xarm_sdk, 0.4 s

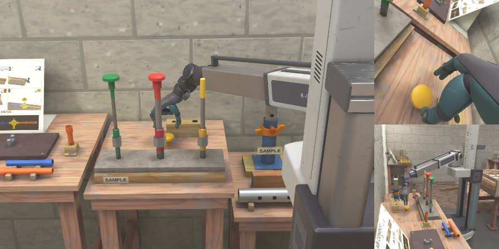R 682 539 851, 0 -1 -100, 19 98 -1, 69, tips 15 6 122, 24 90 123, 7 90 123, -8 31 78, -18 32 70. Base. Camera -830 449 1566, 90 1 -43, 0 -100 -2
arm.set_servo_cartesian([682.4, 538.6, 850.8, -179.7, -0.1, 169.0])
arm.set_gripper_position(628)
arm.move_thumb(14.6, 6.0, 122.1)
arm.move_index(23.9, 89.5, 122.8)
arm.move_middle(6.6, 90.0, 123.1)
arm.move_ring(-8.4, 31.0, 77.9)
arm.move_little(-18.2, 32.2, 70.1)
base.move(0.0, 0.0, 0.0)

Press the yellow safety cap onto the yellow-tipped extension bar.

arm.set_servo_cartesian([682.3, 539.8, 818.1, -179.3, -0.5, 169.4])
arm.set_gripper_position(539)
arm.move_thumb(14.6, 11.0, 122.1)
arm.move_index(23.9, 84.6, 122.9)
arm.move_middle(6.6, 85.0, 123.1)
arm.move_ring(-8.3, 30.7, 76.7)
arm.move_little(-17.8, 32.5, 70.5)
base.move(0.0, -0.1, 0.0)
